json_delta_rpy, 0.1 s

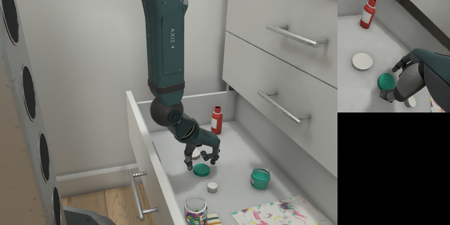R 189 -471 29, 10 1 -99, 9 -100 0, 35, tips 15 12 124, 15 81 125, 6 44 74. Camera -465 -206 554, 86 -23 -46, -26 -97 -1

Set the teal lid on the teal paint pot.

{"arm": {"position": {"x": -0.4, "y": -0.9, "z": -4.9}}}
